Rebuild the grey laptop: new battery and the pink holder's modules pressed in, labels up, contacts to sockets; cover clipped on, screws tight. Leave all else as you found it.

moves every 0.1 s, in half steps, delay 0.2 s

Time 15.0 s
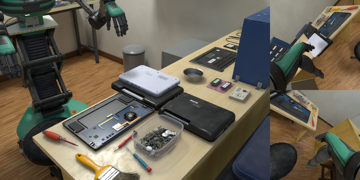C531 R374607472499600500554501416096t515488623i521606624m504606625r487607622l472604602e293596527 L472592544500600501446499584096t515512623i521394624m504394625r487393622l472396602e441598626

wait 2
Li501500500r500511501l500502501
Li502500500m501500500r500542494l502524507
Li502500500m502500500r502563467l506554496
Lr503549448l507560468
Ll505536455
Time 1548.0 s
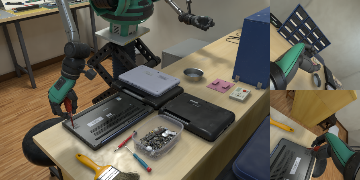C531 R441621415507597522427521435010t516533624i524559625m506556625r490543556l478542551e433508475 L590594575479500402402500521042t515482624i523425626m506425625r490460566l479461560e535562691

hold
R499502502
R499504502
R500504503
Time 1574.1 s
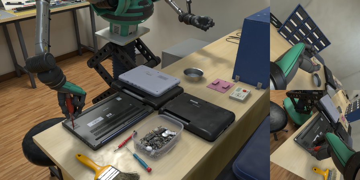C531 R442623416494597477567521571010t515533624i524558625m505556625r490543556l478542551e431519470 L590595575479500402402500521042t515482624i523425626m506425625r490460566l479461560e535562691

R502506501500558500500
R500506500501534498500
hold
hold
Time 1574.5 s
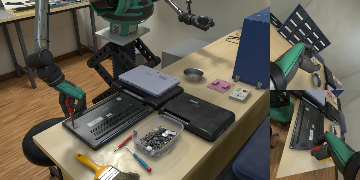C531 R443623416483597483592522532010t515533624i524558625m505556625r490543556l478542551e430514473 L590595575479500402402500521042t515482624i523425626m506425625r490460566l479461560e535562691

R499506502500500500500
hold
hold
R499506502500502500500
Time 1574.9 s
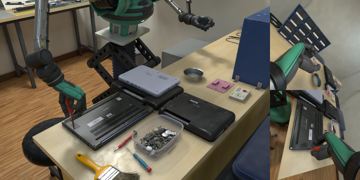C531 R442623416483597483593521530010t515533624i524558625m505556625r490543556l478542551e430514473 L590595575479500402402500521042t515482624i523425626m506425625r490460566l479461560e535562691

R500506500500514500500
R500506497503532500500
R500506497503548500500
R500506497500562500500
R498504496500576500500
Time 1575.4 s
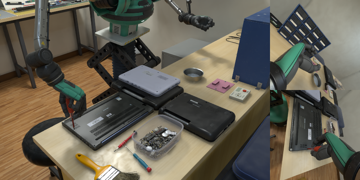C531 R443623416482597485596521519010t515533624i524558625m505556625r490543556l478542551e430513473 L590595575479500402402500521042t515482624i523425626m506425625r490460566l479461560e535562691

R499504494502586501500
R499506494502588501500
R498506496500586500500
R498506496500574500500
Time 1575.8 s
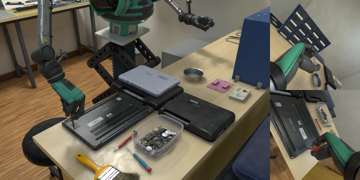C531 R443623415477597497593521469010t515533624i524558625m505556625r490543556l478542551e432508475 L590594575479500402402500521042t515482624i523425626m506425625r490460566l479461560e535562691

R500504497500558500500
R498504499500534500500
hold
hold
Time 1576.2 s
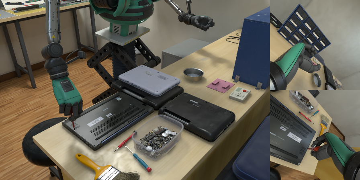C531 R443623415478597509564521426010t515533624i524558625m505556625r490543556l478542551e437504476 L590595575479500402402500521042t515482624i523425626m506425625r490460566l479461560e535562691

R500494500
R500484500500492500500
R502484501499454502500
R502492504499414502500
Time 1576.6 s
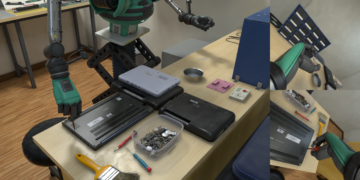C531 R442623415479597510560521423010t516533624i524558625m505556625r490543556l478542551e438503476 L590594575479500402402500521042t515482624i523425626m506425625r490460566l479461560e535562691

R501500506500394500500
R499500504498388499500
R497500503498388499500
R496500505500388500500t501516494i498490496m501496498
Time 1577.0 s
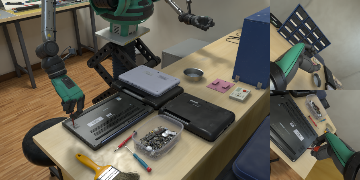C531 R443621415476597498590522462010t516533624i524559625m505556625r490543556l478542551e433506476 L590594575479500402402500521042t515482624i523425626m506425625r490460566l479461560e535562691

R496500505499388502500
R496500505499390502500
R495500503500390500500
R494500501502388501500
